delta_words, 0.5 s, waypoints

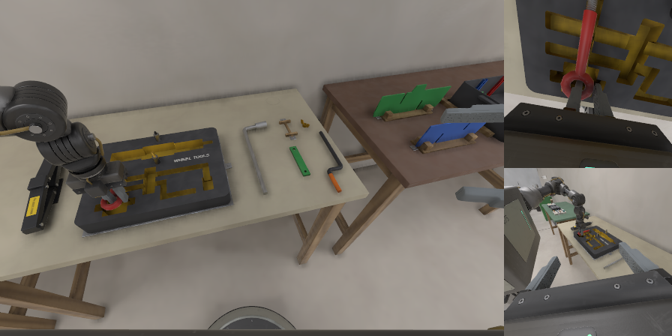R 270 201 194, -93 24 28, 23 -20 95, 110. L -367 511 314, 0 100 0, 97 0 24, 21. Base. Head 0 50. Camera 591, 0 77 64, 100 0 0

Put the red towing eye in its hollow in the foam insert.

R right 0 L down 22 cw 1 tipleft 1 close 21
